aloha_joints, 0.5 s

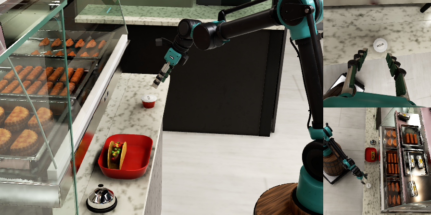R joints 0 23 115 14 65 -30, 948 12 958, 42 22 -88, 45 -89 -1, 59. Camera -413 1153 1686, 69 -58 -43, -64 -77 1
[0.005, 0.396, 2.006, 0.246, 1.138, -0.526, 0.51]

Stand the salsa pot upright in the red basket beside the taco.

[0.034, 0.423, 1.993, 0.276, 1.155, -0.608, 0.51]
